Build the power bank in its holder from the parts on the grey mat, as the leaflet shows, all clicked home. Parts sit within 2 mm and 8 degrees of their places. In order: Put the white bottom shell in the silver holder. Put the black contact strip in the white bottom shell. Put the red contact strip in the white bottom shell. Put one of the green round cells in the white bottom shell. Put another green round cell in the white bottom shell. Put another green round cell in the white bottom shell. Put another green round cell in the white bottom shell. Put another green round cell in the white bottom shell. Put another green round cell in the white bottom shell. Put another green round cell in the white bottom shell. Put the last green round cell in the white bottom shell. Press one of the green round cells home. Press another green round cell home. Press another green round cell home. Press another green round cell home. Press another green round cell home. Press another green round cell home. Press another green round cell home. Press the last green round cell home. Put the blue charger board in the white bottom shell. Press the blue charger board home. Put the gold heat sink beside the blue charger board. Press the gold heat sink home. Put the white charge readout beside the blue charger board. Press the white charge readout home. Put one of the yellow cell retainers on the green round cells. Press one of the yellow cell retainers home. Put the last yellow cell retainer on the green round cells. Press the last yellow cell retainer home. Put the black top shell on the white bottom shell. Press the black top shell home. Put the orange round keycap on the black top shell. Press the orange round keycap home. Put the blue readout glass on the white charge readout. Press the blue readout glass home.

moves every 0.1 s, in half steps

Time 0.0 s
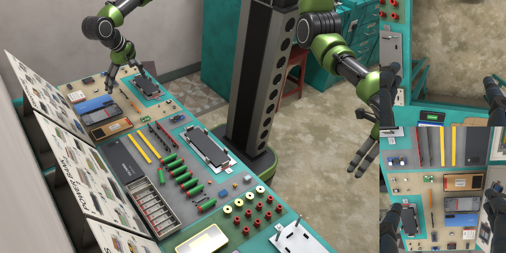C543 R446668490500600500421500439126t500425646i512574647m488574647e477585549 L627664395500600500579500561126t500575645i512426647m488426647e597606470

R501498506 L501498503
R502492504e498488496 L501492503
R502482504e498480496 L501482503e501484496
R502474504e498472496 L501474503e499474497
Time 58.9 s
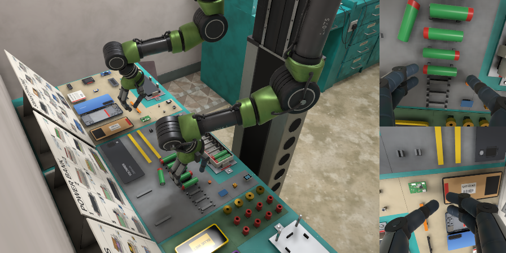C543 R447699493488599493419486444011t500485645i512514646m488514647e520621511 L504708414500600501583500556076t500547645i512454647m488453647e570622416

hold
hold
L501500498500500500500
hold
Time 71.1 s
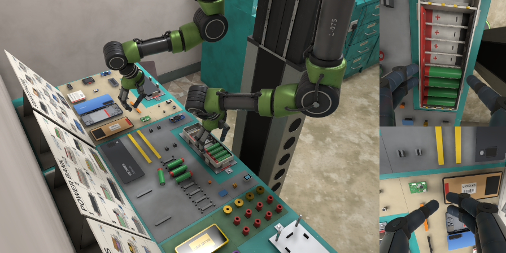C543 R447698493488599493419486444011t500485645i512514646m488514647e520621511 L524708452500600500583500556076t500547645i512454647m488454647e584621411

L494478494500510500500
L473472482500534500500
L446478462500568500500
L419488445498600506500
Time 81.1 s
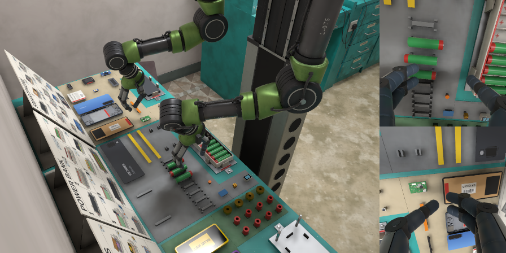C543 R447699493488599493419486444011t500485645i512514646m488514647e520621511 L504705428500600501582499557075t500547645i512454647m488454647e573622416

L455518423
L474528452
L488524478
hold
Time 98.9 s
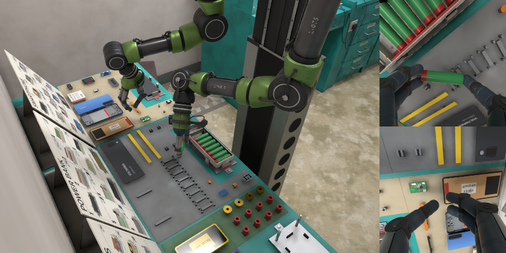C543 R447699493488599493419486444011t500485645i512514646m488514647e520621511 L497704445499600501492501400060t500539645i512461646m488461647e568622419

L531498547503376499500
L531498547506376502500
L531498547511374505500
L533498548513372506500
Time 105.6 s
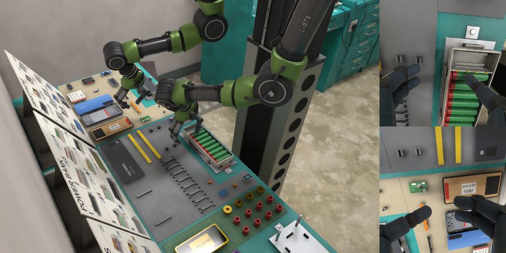C543 R447699493488599493419486444030t500476629i512523630m488524630e520621511 L501708463502600502583497556071t500545647i512456647m488456647e559621422

L518484480
L524494470t500500499
L520510473t500500498
L514524483
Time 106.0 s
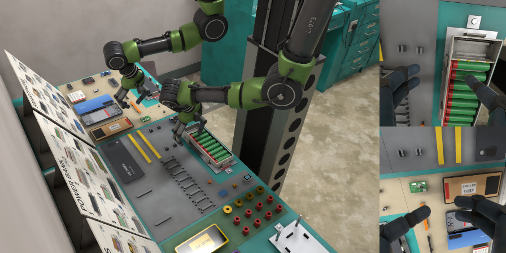C543 R447698493488599493419486444033t500474630i512524631m488524631e520621511 L504707459500600500583500556071t500544646i512456647m488456647e564621420

L505532492
L501532498
L503530499
hold
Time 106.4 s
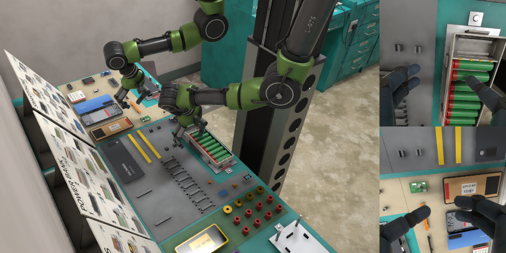C543 R447698493488599493419486444033t500474630i512524631m488524631e520621511 L504709459502600502583497555072t500545644i512456647m488456647e563621420

Lt500500502
hold
Lt500500503
hold
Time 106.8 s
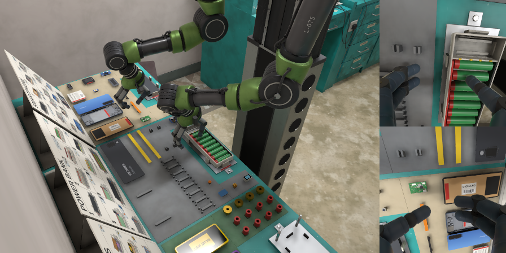C543 R447699493488599493419486444033t500474630i512524631m488524631e520621511 L504709459504600503583495555072t500545644i512456647m488456647e562621420

L506522499
L506506499t500499503
L506490499
L507482497
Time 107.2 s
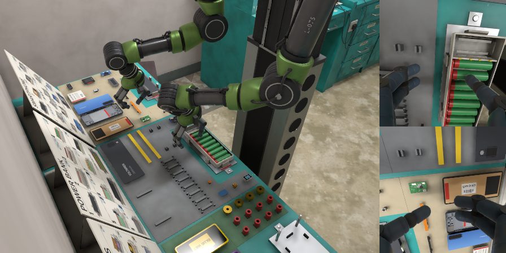C543 R447699493488599493419486444033t500474630i512524631m488524631e520621511 L504709459503600502583497556072t500545647i512456647m488456647e563621420

L509480494
L517484482t500500499
L523494469
L521512471
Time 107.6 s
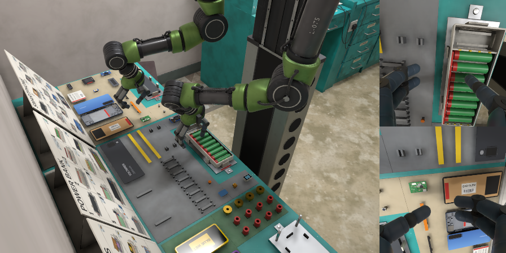C543 R447698493488599493419486444033t500474630i512524631m488524631e520621511 L507707456500600501583499556071t500545646i512456647m488456647e567622418

L514526483t500500499
L506532494
L503532499
L503532499
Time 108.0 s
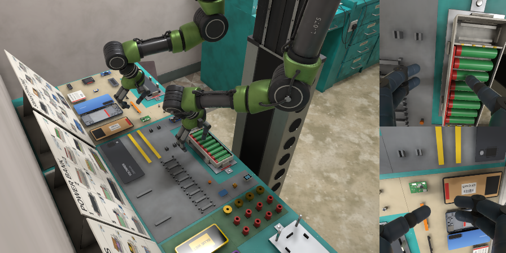C543 R447698493488599493419486444033t500474630i512524631m488524631e520621511 L507709455502600502583498556072t500545644i512456647m488456647e568622418

Lt500500501
hold
Lt500500502
hold
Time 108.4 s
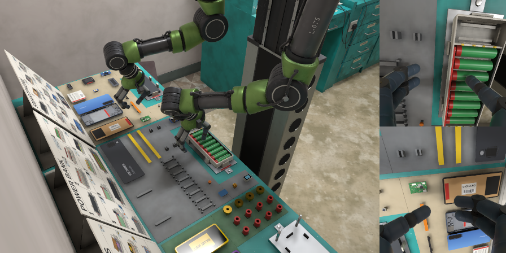C543 R447699493488599493419486444033t500474630i512524631m488524631e520621511 L507709455504600503583495555072t500545644i512456647m488456647e566621418

Lt500500503
L506522499
L506506499
L506490499
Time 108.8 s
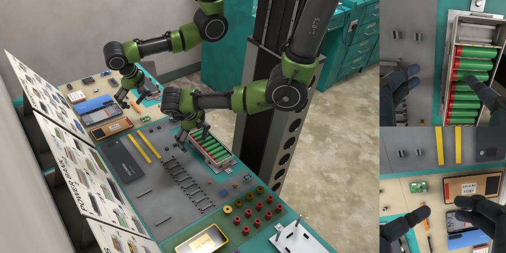C543 R447699493488599493419486444033t500474630i512524631m488524631e520621511 L507709454504600503583495555072t500546646i512456647m488456647e566622418

L508484498t500499502
L510480492
L518484480t500499500
L523494469t500500499
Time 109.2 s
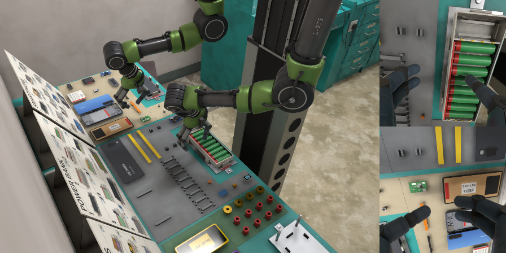C543 R447698493488599493419486444033t500474630i512524631m488524631e520621511 L509707453501600501583499556071t500545647i512456647m488456647e570622417

L520512473
L514526483t500500499
L506532494t500500499
L501532498
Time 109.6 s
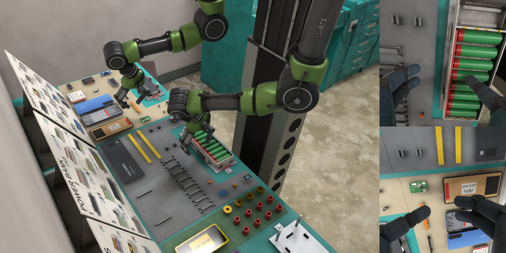C543 R447698493488599493419486444033t500474630i512524631m488524631e520621511 L511709450501600501583499556072t500545645i512456647m488456647e572622416

L501530498
L503528499
hold
Lt500499502
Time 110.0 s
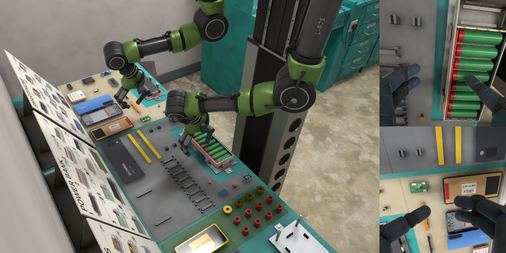C543 R447699493488599493419486444033t500474630i512524631m488524631e520621511 L510709450503600503583495555072t500546644i512456647m488456647e570622417

hold
Lt500499503
L506522499
L504506501
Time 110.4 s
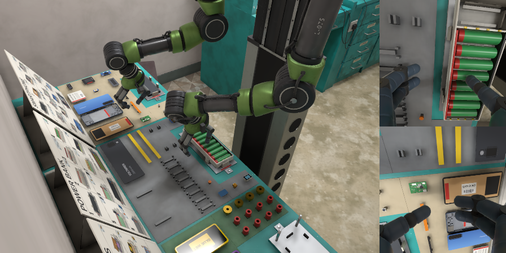C543 R447699493488599493419486444033t500474630i512524631m488524631e520621511 L510709450504600503583495555072t500546645i512456647m488456647e570622417

L506490499t500499503
L507482497
L509480494t500499501
L515484481t500499499
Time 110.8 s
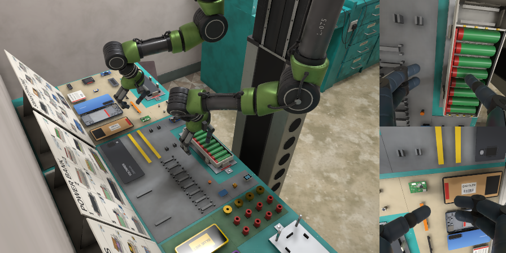C543 R447698493488599493419486444033t500474630i512524631m488524631e520621511 L511707449501600501583499556071t500545647i512456647m488456647e573622416

L523494469t500500498
L520512473
L514526483
L506532494
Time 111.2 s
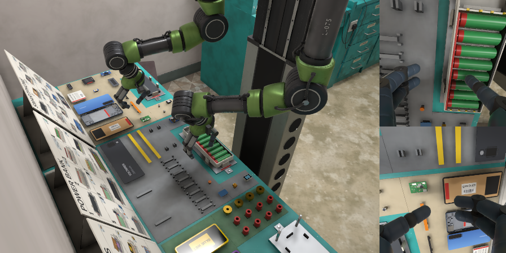C543 R447698493488599493419486444033t500474630i512524631m488524631e520621511 L514708446500600501583500556071t500545646i512456647m488456647e577622415

L502532497
L503530499
hold
Lt500500502
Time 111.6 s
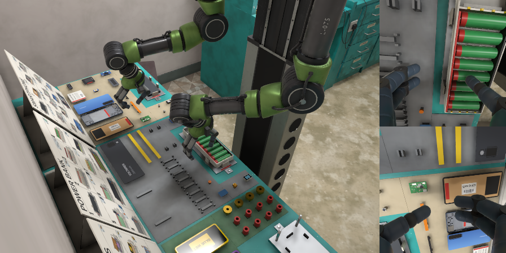C543 R447698493488599493419486444033t500474630i512524631m488524631e520621511 L514709445503600503583496555072t500545644i512456647m488456647e575622416

hold
hold
L506506499t500500503
L506490499
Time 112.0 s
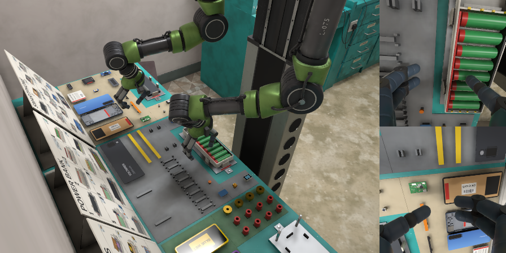C543 R447699493488599493419486444033t500474630i512524631m488524631e520621511 L513709445504600503583495555072t500546645i512456647m488456647e574622416

L507482497
L510480492
L515484481
L524494470t500500499
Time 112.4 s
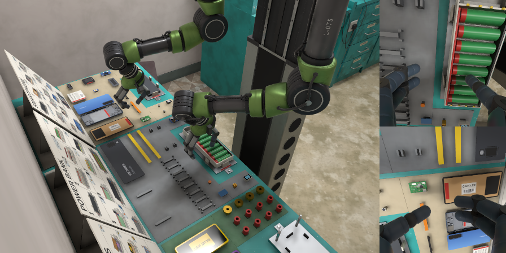C543 R447698493488599493419486444033t500474630i512524631m488524631e520621511 L514707444501600501583499556072t500545647i512456647m488456647e578622415

L519510474
L513524484
L506532494
L501534498
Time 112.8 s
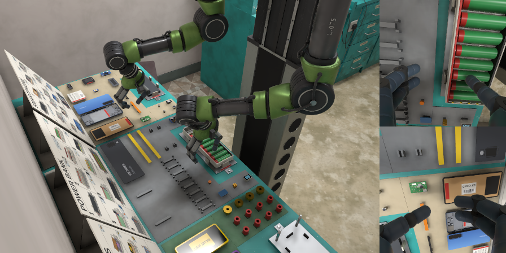C543 R447698493488599493419486444033t500474630i512524631m488524631e520621511 L517709441501600501583499556072t500546645i512456647m488456647e580621415

Lt500499500
L504530498
hold
Lt500498502
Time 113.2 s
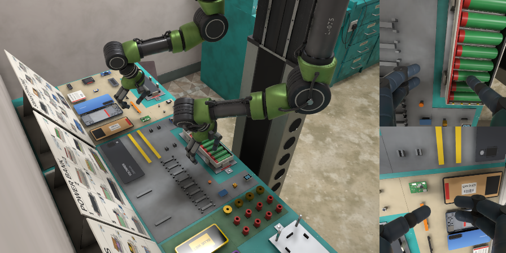C543 R447699493488599493419486444033t500474630i512524631m488524631e520621511 L517710441504600503583495555073t500546644i512456647m488456647e578621415

hold
hold
L506506499t500497503
L506490499
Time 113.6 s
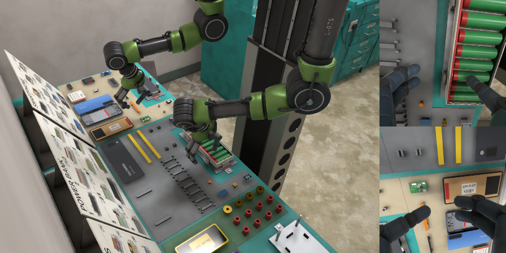C543 R447699493488599493419486444033t500474630i512524631m488524631e520621511 L517709441504600503583495556072t500546645i512456647m488456647e578622415

L507482497
L509478494
L515482481t500499500
L523494469t500501499
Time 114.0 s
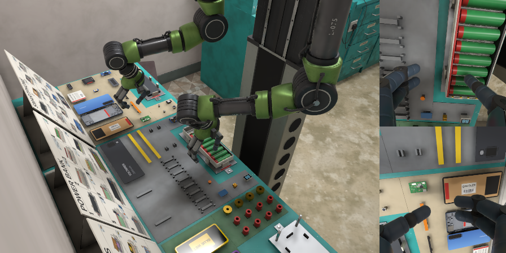C543 R447698493488599493419486444033t500474630i512524631m488524631e520621511 L518706439501600501583499556070t500544647i512456647m488456647e582621414

L520512473
L514526483
L506532494
L501532498
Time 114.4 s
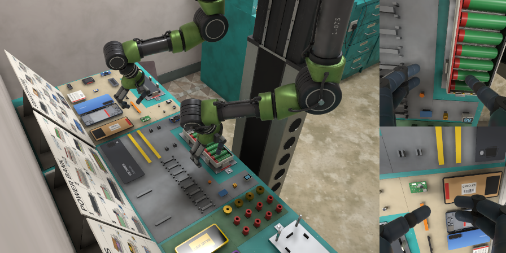C543 R447698493488599493419486444033t500474630i512524631m488524631e520621511 L520709436501600501583499556072t500545645i512456647m488456647e584621415

L503532499
hold
hold
hold
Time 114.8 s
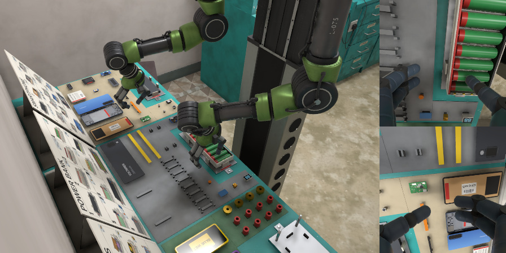C543 R447699493488599493419486444033t500474630i512524631m488524631e520621511 L520709436504600503583495555072t500545644i512456647m488456647e582621415

hold
L504506501t500500502
L504490501
L507482497t500499503
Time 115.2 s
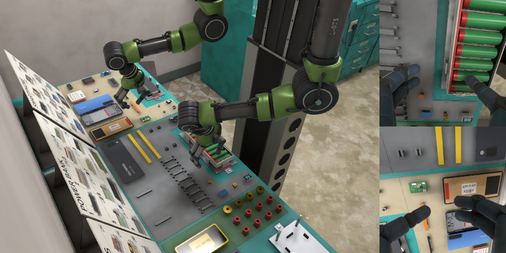C543 R447699493488599493419486444033t500474630i512524631m488524631e520621511 L520709436503600502583497556072t500545646i512456647m488456647e582621415

L509478494
L515482481t500500501
L521494471t500500499
L520512473
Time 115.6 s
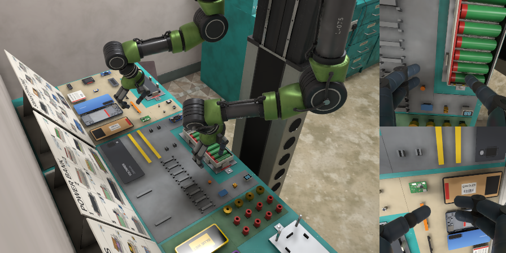C543 R447698493488599493419486444033t500474630i512524631m488524631e520621511 L522707433500600501583499556071t500545647i512456647m488456647e587621415

L514526483
L504532493
L501532498
L503532499
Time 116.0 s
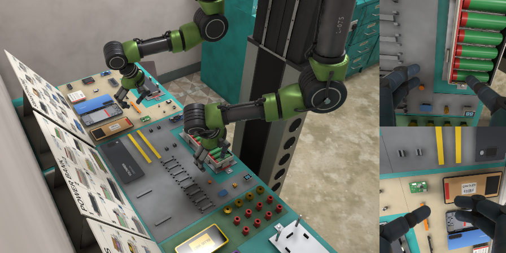C543 R447698493488599493419486444033t500474630i512524631m488524631e520621511 L523709432502600502583497556072t500546645i512456647m488456647e587620415

hold
hold
hold
hold
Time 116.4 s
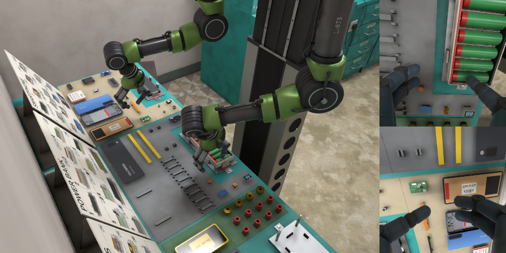C543 R447699493488599493419486444033t500474630i512524631m488524631e520621511 L523709432504600503583495555072t500546644i512456647m488456647e585621416

L504510501t500499502
R504498501501498498500 L505494496
R518502502503484499500 L505478477t500499502
R537504505506464499500 L506466454492498509500
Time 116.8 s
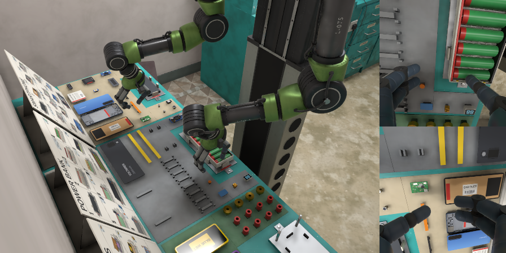C543 R448699493488599493420486442033t500474630i512524631m488524631e521621511 L523709431502600502583497556072t500546646i512456647m488456647e587621416

R572510511510434499500 L508466422495500508500
R600514515513408499500 L510474394495500508500
R620518521516388498500 L515482376495500508500t500500499
R628518524516378498500 L515486368493498510500
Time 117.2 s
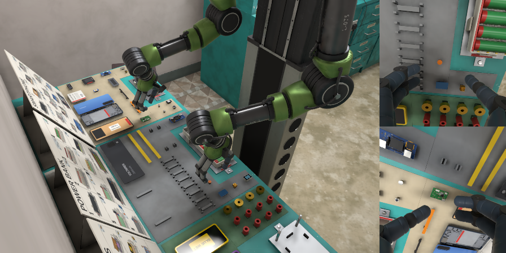C543 R461701495492600494452491413033t500474630i512524631m488524631e532619518 L524704416498600500583502556071t500545646i512456647m488456647e591620420

R631520526515374495500 L515488364491498511500
R629520525512376496500 L513488367491500511500
R613522521509390494500 L511490381490500508500
R595522519506406494500 L509490398492500504500
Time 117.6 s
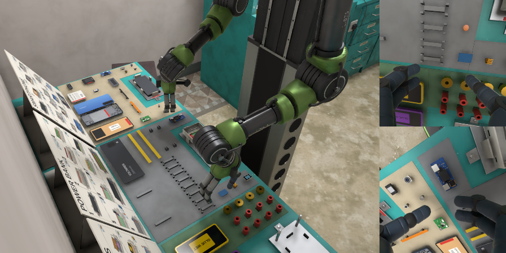C543 R484704499497600499524499403033t500474630i512524631m488524631e540611540 L526702393491600496582510556071t500545645i512456647m488456647e589620425

R582524518504420493500 L508492412493500503500
R562532515503438495500 L506494422493502503500
R541544510502460497500 L505496434
R523540505499478497500 L504496454
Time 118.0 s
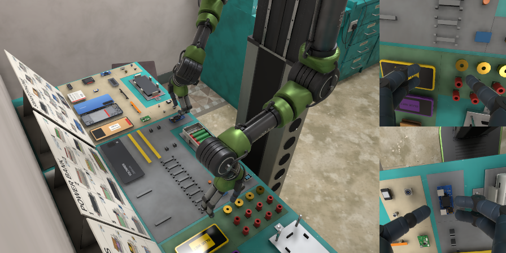C543 R493709501499600500553501415033t500474630i512524631m488524631e527607555 L527701382489599494582512555071t500545645i512456647m488456647e585620426

L503498473
hold
hold
hold
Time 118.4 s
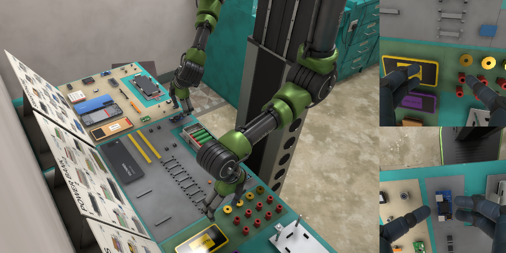C543 R494712502500600500557500418033t500474630i512524631m488524631e524608555 L527701379489599493582513555071t500545645i512456647m488456647e583621425

L500500500
hold
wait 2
L498500499
hold
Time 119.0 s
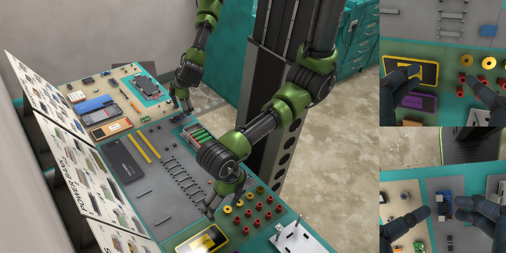C543 R494712502500600500557500418033t500474630i512524631m488524631e524608555 L527701378489599493582513555071t500545645i512456647m488456647e583621425

hold
hold
R501516498
R501530498
R501542498
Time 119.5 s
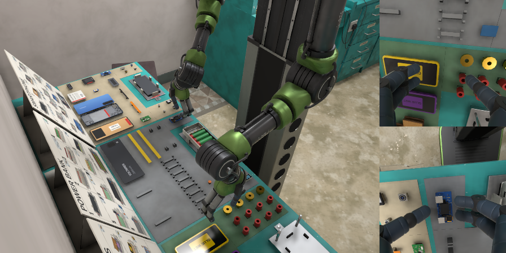C543 R494714502500600500557500418033t500474630i512524631m488524631e524608554 L527701378489599493582513555071t500545645i512456647m488456647e583621425

R500542500
R500530500
hold
hold
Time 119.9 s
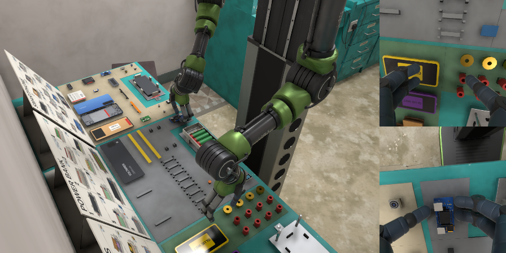C543 R494719501500600500557500418033t500474630i512524631m488524631e523610552 L527701378489599493582513555071t500545645i512456647m488456647e583621425

hold
hold
Rt500505500i500496500m500496500
Ri500495500m500495500
Rt500505500i500495500m500495500
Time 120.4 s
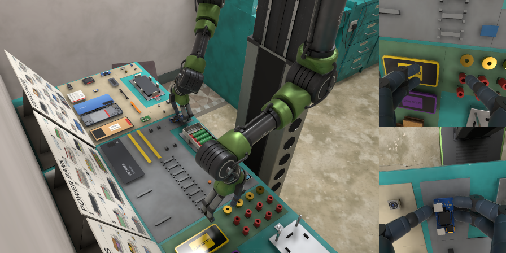C543 R494720502500600500557500418027t500478630i512521631m488522631e523610552 L527701378489599493582513555071t500545645i512456647m488456647e583621425

Rt500505500i500495500m500495500
Rt500501500i500499500m500499500
Rt500503498i500498499m500498499
Rt500504497i500497498m500497498
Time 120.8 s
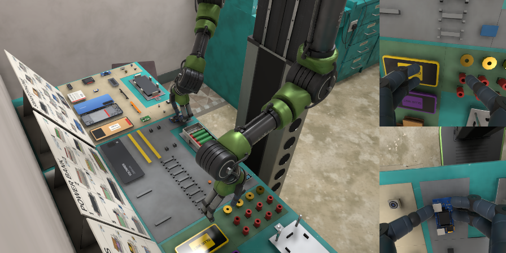C543 R494719501500600500557500418023t500480630i512519631m488520631e523610552 L527701378489599493582513555071t500545645i512456647m488456647e583621425

R500500500
R500494500t500504498i500496498m500496498
R500478500
R503458499t500503499
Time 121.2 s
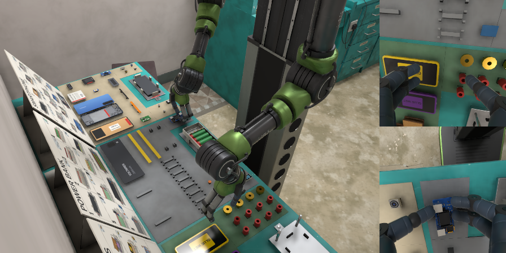C543 R494718502500600500557500418022t500481628i512519631m488520631e524610552 L527701378489599493582513555071t500545645i512456647m488456647e583621425

R508434491
R516422479
R533436453500502500500
R552462424
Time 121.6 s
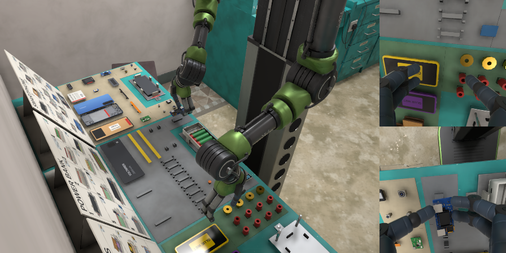C543 R496709500500600500556500417022t500481629i512519631m488520631e519608557 L527701378489599493582513555071t500545645i512456647m488456647e583621425

R567484405
R574494398
R564500413
R550506435
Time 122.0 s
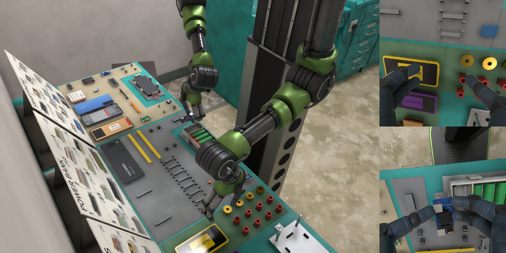C543 R506706484500600499556500417022t500481629i512519631m488520631e504613546 L527701378490599493582513555071t500545645i512456647m488456647e583621425

R531506463
R517504482
hold
hold
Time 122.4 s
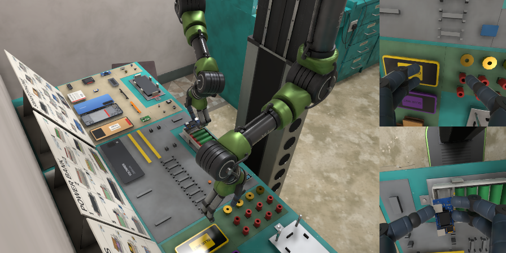C543 R510707479500600500556500417022t500481629i512519631m488520631e503615541 L527701378489599493582513555071t500545645i512456647m488456647e583621425

hold
hold
R504510501
R507520500500502500500 L502500501
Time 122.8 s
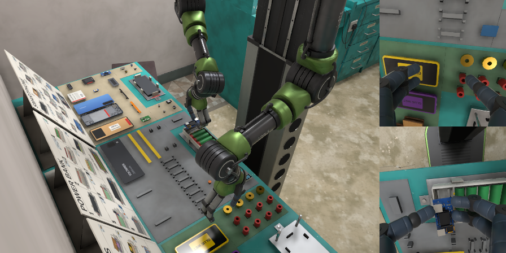C543 R510707479500600500556500417022t500481629i512519631m488520631e503616541 L527701378489599493582513555071t500545645i512456647m488456647e583621425

R507526500
R504526501
R503518499t500502500i500495497
R502510501
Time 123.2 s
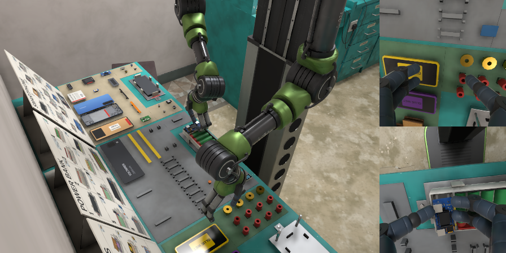C543 R511711479500600500555500417022t500481629i512519631m488520631e503616539 L527701378489599493582513555071t500545645i512456647m488456647e583621425

hold
hold
hold
Ri500497499m500497499
Rt500501500i500499500m500499500
